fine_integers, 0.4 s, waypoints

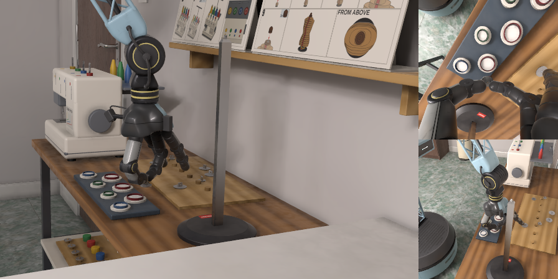R 758 -105 67, 4 4 -100, 72 69 6, 5, tips 0 -16 158, 30 115 164, 0 12 161, -30 117 163. Camera 507 -1286 418, 31 93 -21, 95 -31 4
75779,-10496,6672,12208,28684,850,467,0,-1633,15805,3034,11505,16420,0,1164,16054,-3034,11664,16333

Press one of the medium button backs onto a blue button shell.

70190,-13143,6582,12674,28517,883,0,0,-1438,15714,3034,11511,16413,0,884,15935,-3034,11693,16298
